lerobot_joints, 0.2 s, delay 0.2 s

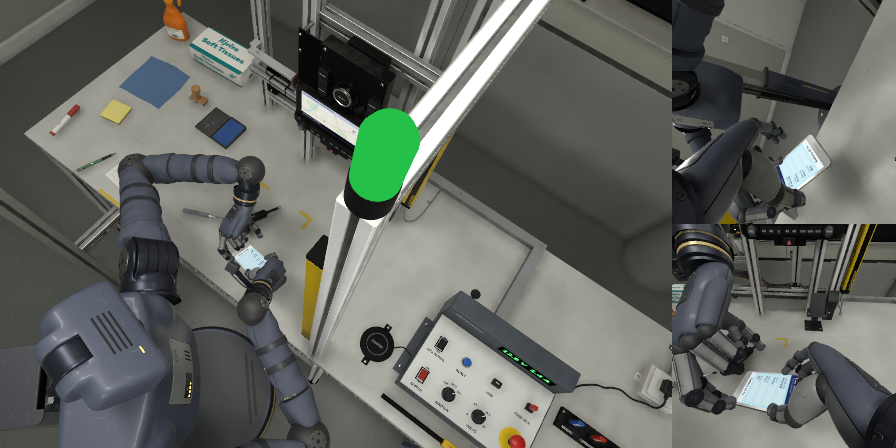R joints 64 -6 -88 108 -144 66 -86, 287 275 155, -35 45 -82, 84 54 -5, 32, tips 15 13 125, 15 76 125, 6 45 63, -10 43 56, -22 42 51. L joints -36 63 42 126 -58 105 51, 254 329 176, 27 -43 -86, 85 52 0, 82, tips 15 1 124, 24 -95 126, 6 -95 125, -10 -41 66, -21 -40 59. Torso joints 698. Camera 345 -106 1317, 14 38 -92, 99 -15 8
{"right_j1.pos": 63.9, "right_j2.pos": -5.6, "right_j3.pos": -87.8, "right_j4.pos": 108.1, "right_j5.pos": -143.7, "right_j6.pos": 65.9, "right_j7.pos": -86.2, "right_grip.pos": 33, "right_thumb_x.pos": 14.8, "right_thumb_y.pos": 13.5, "right_thumb_z.pos": 124.5, "right_index_x.pos": 14.9, "right_index_y.pos": 75.5, "right_index_z.pos": 125.2, "right_middle_x.pos": 6.3, "right_middle_y.pos": 44.7, "right_middle_z.pos": 62.9, "right_ring_x.pos": -10.0, "right_ring_y.pos": 43.0, "right_ring_z.pos": 55.9, "right_little_x.pos": -22.2, "right_little_y.pos": 42.1, "right_little_z.pos": 51.3, "left_j1.pos": -35.5, "left_j2.pos": 63.3, "left_j3.pos": 41.7, "left_j4.pos": 125.9, "left_j5.pos": -57.8, "left_j6.pos": 105.3, "left_j7.pos": 51.1, "left_grip.pos": 85, "left_thumb_x.pos": 15.0, "left_thumb_y.pos": 1.4, "left_thumb_z.pos": 124.5, "left_index_x.pos": 23.7, "left_index_y.pos": -95.1, "left_index_z.pos": 125.6, "left_middle_x.pos": 5.8, "left_middle_y.pos": -95.4, "left_middle_z.pos": 125.3, "left_ring_x.pos": -9.8, "left_ring_y.pos": -40.6, "left_ring_z.pos": 66.4, "left_little_x.pos": -20.9, "left_little_y.pos": -39.6, "left_little_z.pos": 59.2, "t1.pos": 697.9}

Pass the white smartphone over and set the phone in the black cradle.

{"right_j1.pos": 64.0, "right_j2.pos": -5.6, "right_j3.pos": -87.8, "right_j4.pos": 108.2, "right_j5.pos": -143.6, "right_j6.pos": 65.9, "right_j7.pos": -86.2, "right_grip.pos": 18, "right_thumb_x.pos": 15.8, "right_thumb_y.pos": 25.7, "right_thumb_z.pos": 123.3, "right_index_x.pos": 16.1, "right_index_y.pos": 64.4, "right_index_z.pos": 123.3, "right_middle_x.pos": 6.3, "right_middle_y.pos": 44.7, "right_middle_z.pos": 62.8, "right_ring_x.pos": -10.1, "right_ring_y.pos": 42.8, "right_ring_z.pos": 56.1, "right_little_x.pos": -21.6, "right_little_y.pos": 41.6, "right_little_z.pos": 51.4, "left_j1.pos": -38.7, "left_j2.pos": 64.1, "left_j3.pos": 41.2, "left_j4.pos": 124.1, "left_j5.pos": -56.1, "left_j6.pos": 102.3, "left_j7.pos": 49.6, "left_grip.pos": 85, "left_thumb_x.pos": 15.1, "left_thumb_y.pos": 1.4, "left_thumb_z.pos": 124.3, "left_index_x.pos": 23.7, "left_index_y.pos": -95.1, "left_index_z.pos": 125.6, "left_middle_x.pos": 5.8, "left_middle_y.pos": -95.5, "left_middle_z.pos": 125.3, "left_ring_x.pos": -9.8, "left_ring_y.pos": -40.7, "left_ring_z.pos": 66.5, "left_little_x.pos": -21.1, "left_little_y.pos": -39.5, "left_little_z.pos": 58.7, "t1.pos": 697.2}
